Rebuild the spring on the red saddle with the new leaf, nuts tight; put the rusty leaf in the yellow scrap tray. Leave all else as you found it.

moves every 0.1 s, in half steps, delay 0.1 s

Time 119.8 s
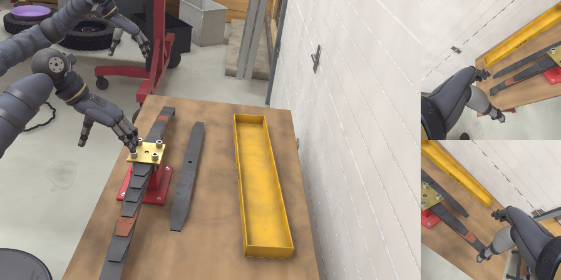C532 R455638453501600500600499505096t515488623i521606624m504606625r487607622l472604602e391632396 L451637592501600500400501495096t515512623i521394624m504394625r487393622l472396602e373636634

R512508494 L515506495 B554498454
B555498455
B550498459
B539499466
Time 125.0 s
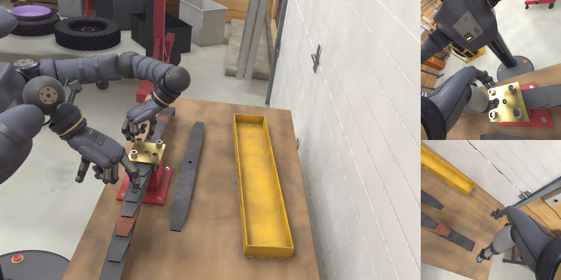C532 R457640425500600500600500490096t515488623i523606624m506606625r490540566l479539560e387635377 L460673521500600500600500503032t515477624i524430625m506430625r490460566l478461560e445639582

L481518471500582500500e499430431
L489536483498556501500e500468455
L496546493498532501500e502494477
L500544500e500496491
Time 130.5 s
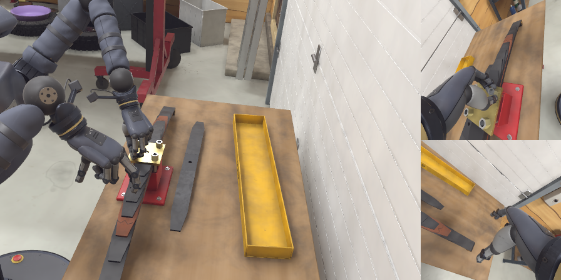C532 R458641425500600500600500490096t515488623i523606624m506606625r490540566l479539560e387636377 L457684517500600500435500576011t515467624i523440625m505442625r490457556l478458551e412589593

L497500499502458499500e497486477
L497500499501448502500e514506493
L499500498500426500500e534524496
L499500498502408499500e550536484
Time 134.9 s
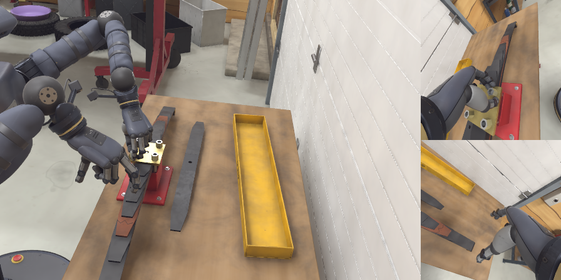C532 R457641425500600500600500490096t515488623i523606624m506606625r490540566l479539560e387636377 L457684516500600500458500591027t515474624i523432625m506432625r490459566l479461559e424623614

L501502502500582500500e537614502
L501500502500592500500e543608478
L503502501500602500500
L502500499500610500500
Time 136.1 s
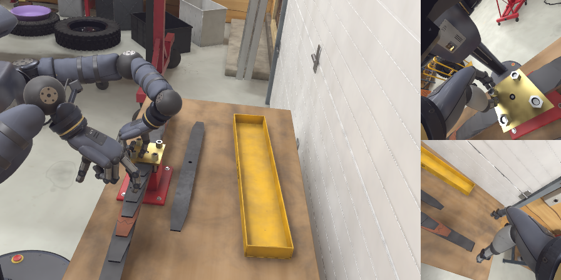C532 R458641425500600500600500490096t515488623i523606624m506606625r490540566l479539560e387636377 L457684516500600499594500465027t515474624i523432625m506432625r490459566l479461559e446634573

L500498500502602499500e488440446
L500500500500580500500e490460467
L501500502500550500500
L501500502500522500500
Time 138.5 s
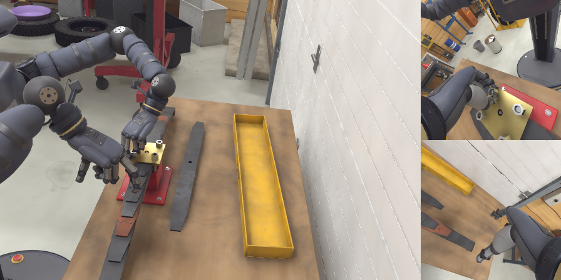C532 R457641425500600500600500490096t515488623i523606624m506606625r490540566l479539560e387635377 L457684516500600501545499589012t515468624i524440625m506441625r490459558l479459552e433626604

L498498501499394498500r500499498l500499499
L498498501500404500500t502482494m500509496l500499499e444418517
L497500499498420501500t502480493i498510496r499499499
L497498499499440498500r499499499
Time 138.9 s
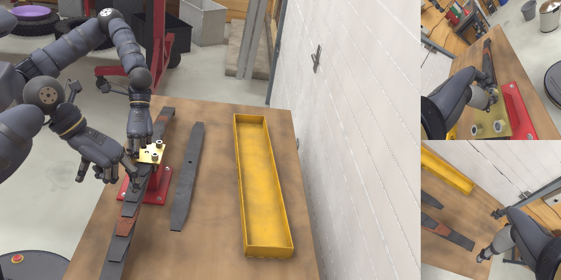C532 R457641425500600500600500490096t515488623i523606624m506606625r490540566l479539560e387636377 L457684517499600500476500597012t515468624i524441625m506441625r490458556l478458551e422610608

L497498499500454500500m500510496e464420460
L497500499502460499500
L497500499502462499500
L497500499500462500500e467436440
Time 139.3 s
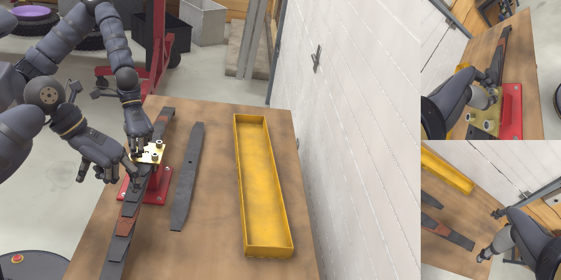C532 R458641425500600500600500490096t515488623i523606624m506606625r490540566l479539560e387636377 L457684517500600500448500585012t515468624i524441625m506441626r490457556l478458551e414593598

L497500499500458500500e478460457
L498500501500456500500e486476469
L497500499501456502500e498490483
L497500499500454500500e513506498
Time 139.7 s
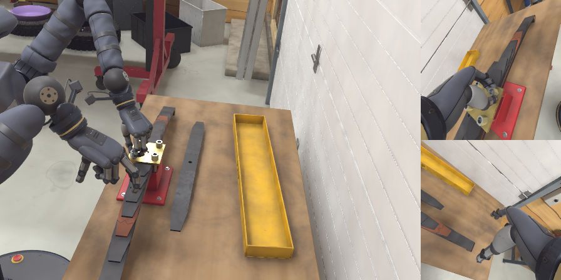C532 R458641425500600500600500490096t515488623i523606624m506606625r490540566l479539560e387636377 L457684517500600500424500565012t514468624i524440625m506441626r490457556l478458551e411587591

L497500499500454500500e522518504
L499500498500438500500e537530502
L499500498501412502500e552536478
L499498498500394500500
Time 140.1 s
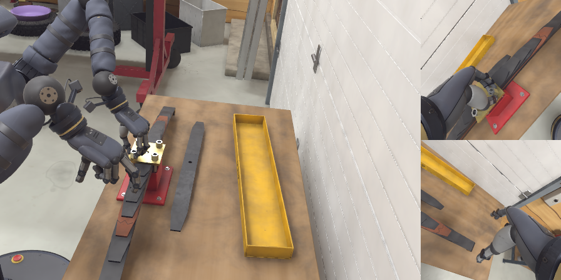C532 R457641425500600500600500490096t515488623i523606624m506606625r490540566l479539560e387636377 L457684517499600499403500524012t514468624i524440625m506441626r490457556l478458551e418592590

L499500498502388499500
L500500496502384499500e533504398
L500498496501384502500e562550428
L499500498501398502500t504480493m499511495e560558450
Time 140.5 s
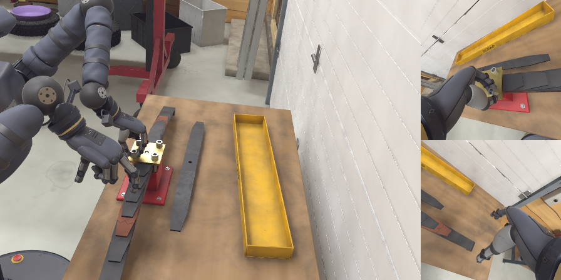C532 R457641425500600500600500490096t515488623i523606624m506606625r490540566l479539560e387635377 L457684516501600499417500445012t514468624i524440625m506440626r490457556l478458551e426595572

L500500500501420502500
L499498498501450502500
L499498498501478502500
hold
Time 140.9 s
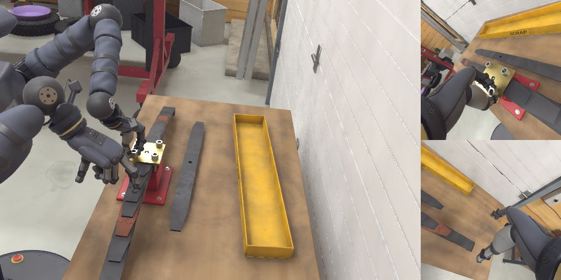C532 R457641425500600500600500490096t515488623i523606624m506606625r490540566l479539560e387636377 L457684516500600500445500417012t515468624i524440625m506441626r490457556l478458551e430600565

L499500498500498500500
hold
Lt503483495i498508498m500509496
Lt503481493i498509497
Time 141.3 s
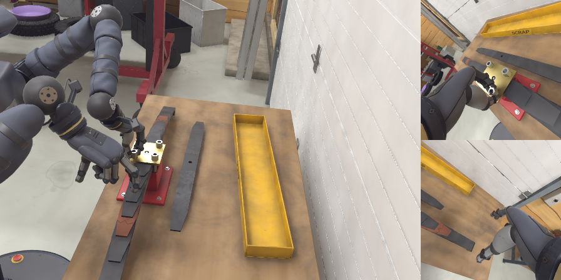C532 R457641425500600500600500490096t515488623i523606624m506606625r490540566l479539560e387636377 L457684516501600500446500416012t515468624i524440625m506441626r490457556l478458551e430600565

L499500498501504502500t501490498i499505499m500505498
R500500500 L499500498501508502500t499500500i500501500m499500500
L499500498498514501500t500502500i500499500m500499500
L499500498498520501500t500503500i500498500m500497500
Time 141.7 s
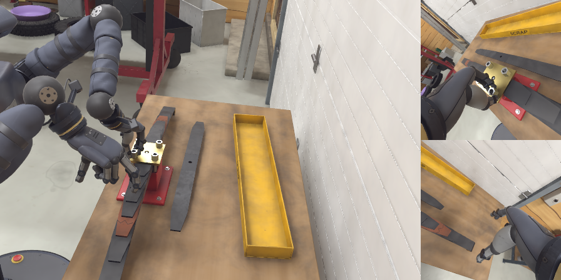C532 R457641425500600500600500490096t515488623i523606624m506606625r490540566l479539560e387636377 L457684516500600500441500419015t515469624i524438626m505440626r490457556l478458551e430600566

L500500500500534500500t500504499i500497499m500497499
L500500500500552500500t500504500i500495499m500492499r500501502l500501501
L498500501500574500500i500495499r501503503l501503503
L499500503500594500500i500497500m501496500r500502506l501502505e485504586
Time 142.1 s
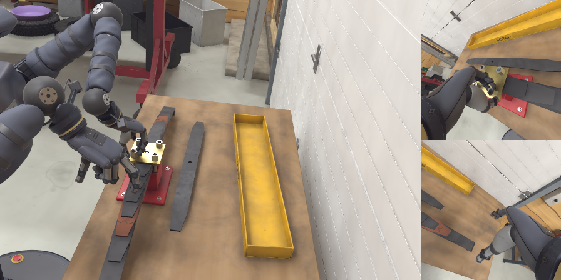C532 R457641425500600500600500490096t515488623i523606624m506606625r490540566l479539560e387636377 L457684516500600500416500446025t515473624i524433625m506432625r490459558l478460552e430600574

L499500503500608500500r500501504l500501503
L499498503500612500500r500500503l500500502e481530617
L499500503500608500500m500501500r500500502l500500502
L499500503498602501500r500500502e477544601
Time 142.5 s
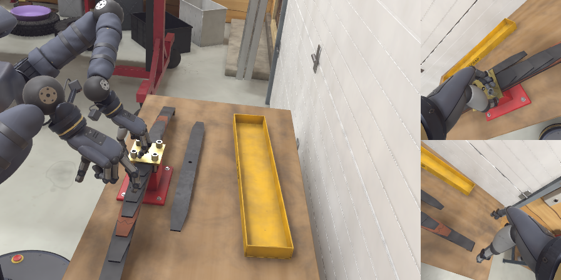C532 R457640425500600500600500490096t515488623i523606624m506606625r490540566l479539560e387636377 L457684516500600501403499523027t515474624i524432625m506432625r490460562l478461556e426605597

L501500502498594501500r500500502
L501500502497584499500r500500502l501500502
L501500502497576499500r500500502
L503500501500574500500r500500502
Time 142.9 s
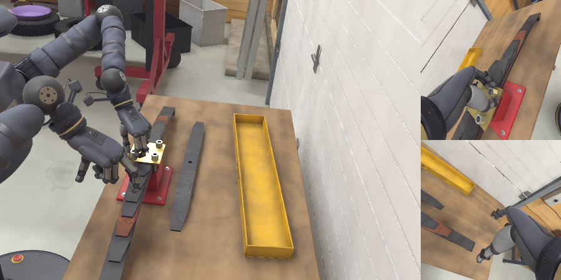C532 R457641425500600500600500490096t515488623i523606624m506606625r490540566l479539560e387635377 L456684516500600500435500576026t515474624i524432625m506432625r490460565l479461558e423614611

L503500501500574500500l500500501
L503500501500572500500
L501500502500574500500
L500500500500582500500
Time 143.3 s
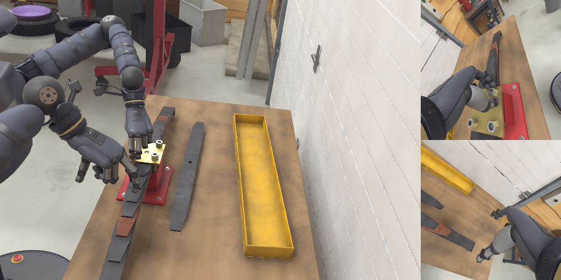C532 R457641425500600500600500490096t515488623i523606624m506606625r490540566l479539560e387635377 L457683517500600500482499598026t515474624i524432625m506432625r490460566l479461559e426625614

L500502500500590500500
L502502499500598500500e545542452
L502500499500606500500
L501500497500612500500e551522418
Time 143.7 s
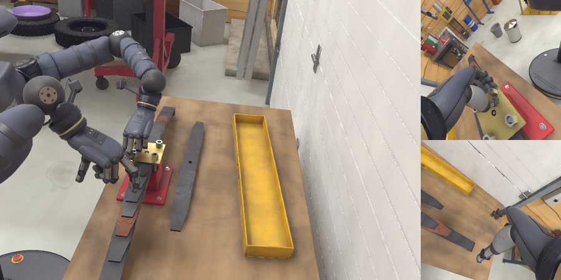C532 R457641425500600500600500490096t515488623i523606624m506606625r490540566l479539560e387636377 L457684517500600500550500587026t515474624i524432625m506432625r490460566l479461559e435635605

L499500498500614500500
L499500498500614500500e541508403
L500502500502614499500
L502500499501602497500e524500414
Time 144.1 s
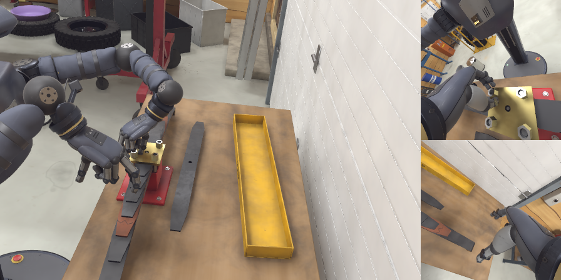C532 R457641425500600500600500490096t515488623i523606624m506606625r490540566l479539560e387636377 L457684516499600499598501521026t515474624i524432625m506432625r490460566l479461559e444638585

L499500498502578499500e511488438
L500500500502548499500
L501500502502522499500
hold
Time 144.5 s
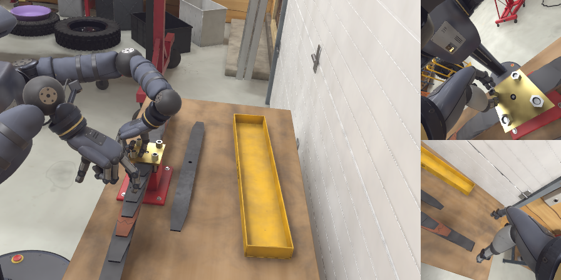C532 R457641425500600500600500490096t515488623i523606624m506606625r490540566l479539560e387636377 L457684516499600500598501481026t515474624i524432625m506432625r490460566l479461559e446637576

hold
hold
L499500498499494498500t500495500i500504500m500505500e499494503
L500500500499490498500e497492508
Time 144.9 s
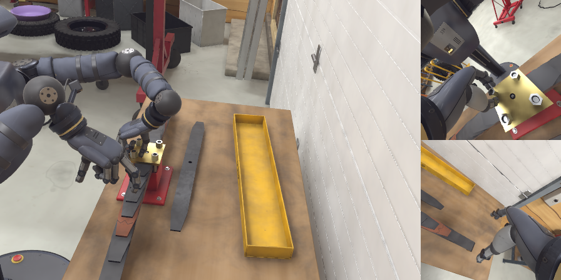C532 R457641425500600500600500490096t515488623i523606624m506606625r490540566l479539560e387636377 L457684516500600500599500483025t515473624i524433625m506433625r490460566l479461559e446636576

L499500503500488500500t500495500i500504500m500505500
L499500503500488500500t500496500i500504500m500505500
L500500500500490500500t500501500i500504500m500505500
L500500500500488500500i500504500m500505500
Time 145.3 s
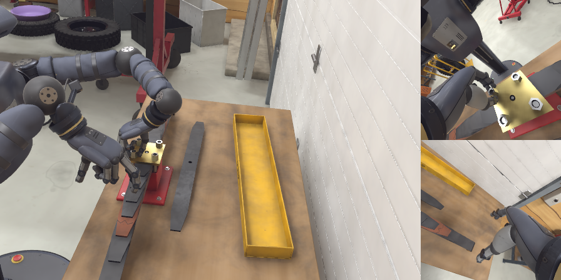C532 R458641425500600500600500490096t515488623i523606624m506606625r490540566l479539560e387636377 L457684516500600500600500491016t515470625i524439625m506440626r490460566l479461559e445636578

L500500500500476500500i500502500m500500499
L501500502500460500500t501491498i499502499m500504498r500500499
L501500502500432500500t502483495i499505498m499507496r500500497l500500498e485496555
L501500502500406500500l501500497
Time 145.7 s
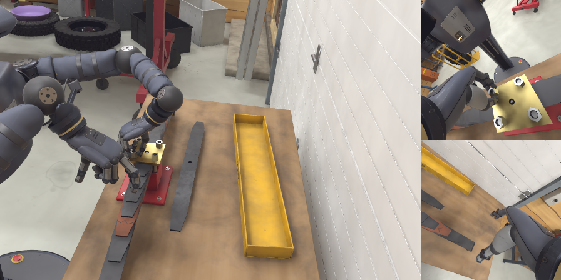C532 R458641425500600500600500490096t515488623i523606624m506606625r490540566l479539560e387636377 L457684516500600500598500521014t515469624i524440625m506440625r490460565l479461559e444636585

L499498503500392500500i499506498m500508497r500500497e465490594
L496498502498388501500t501484495i498507497m500509496r500500497l501499497
L496498502497388499500t502482494i498508497m500510496r500500497e449478591
L498498501499390498500t502481493r500500497l500500498
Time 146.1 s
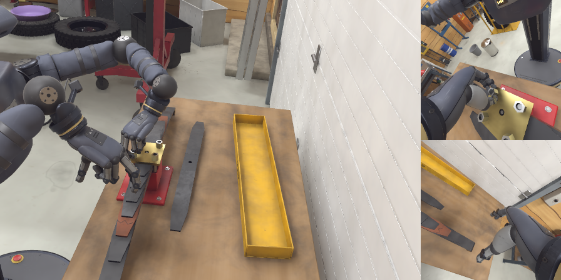C532 R458641425500600500600500490096t515488623i523606624m506606625r490540566l479539560e387636377 L457684516500600501553500585013t514468624i523440624m506441625r490460561l479460555e435633604

L498498501500396500500t502481494r500500497l500500498e448458560
L498498501498404501500m499511495l500500498
L497498499499414498500e456430520
L497498499499424498500r500499498l500499498e462418499
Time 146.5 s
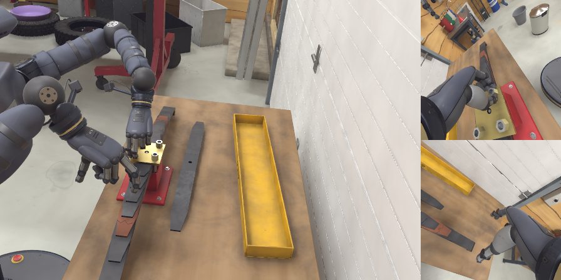C532 R458640425500600500600500490096t515488623i523606624m506606625r490540566l479539560e387636377 L457684517500600500478500598012t514468624i523440625m506440625r490460558l479460553e425623613

L497498499500432500500
L497498499500434500500
L497500499500432500500r499499499l500499499e483442471
L497500499500432500500e502476477
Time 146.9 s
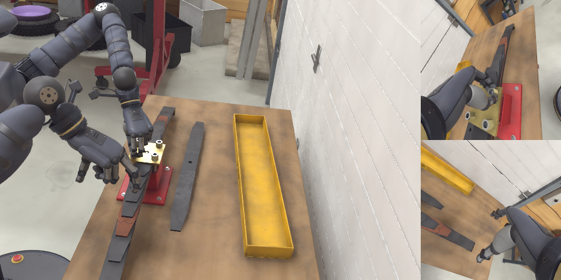C532 R458641425500600500600500490096t515488623i523606624m506606625r490540566l479539560e387636377 L457684516500600500439500579012t514468624i523440625m506440625r490459557l478459551e420608608

L497500499502430499500e520506481
L500500500502416499500r500498500e534512465
L500500500502402499500
L499500498502392499500
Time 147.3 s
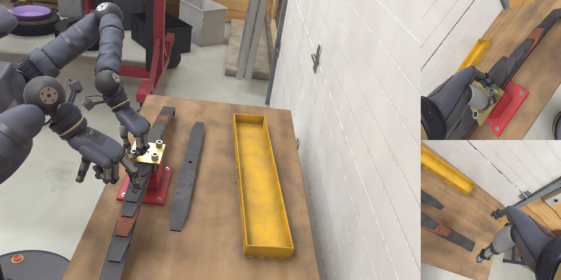C532 R458641425500600500600500490096t515488623i523606624m506606625r490540566l479539560e387636377 L457684516500600500405500531012t515467624i523440625m506440625r490457556l478458551e425608601

L499498498500390500500e526460388
L500498500500388500500
L500500500500388500500e517478388
L499500498501388502500t500485495i499506498m500511495r500500499
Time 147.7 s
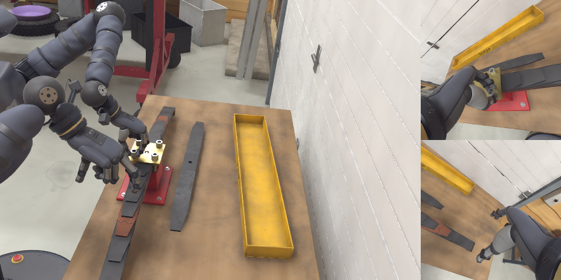C532 R457641425500600500600500490096t515488623i523606624m506606625r490540566l479539560e387635377 L457683516500600499412500453012t515467624i523441625m506440625r490457556l478458551e430601578

L500498500501388502500t500483494i499507498
L498500501500390500500m500512495e509506424
L498500501500392500500e502502434
L497498499500410500500t501482494
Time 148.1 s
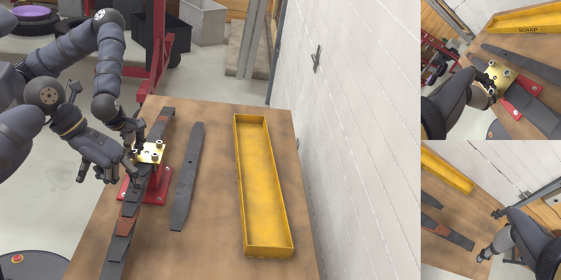C532 R458641425500600500600500490096t515488623i523606624m506606625r490540566l479539560e387635377 L457683516500600500482500402012t515467624i524441625m507440626r490457556l478458550e432602561

L499500498500434500500
L498500501500464500500
Lt500485495i499506498m499511495
L497500499t500488497i499504499m499510496
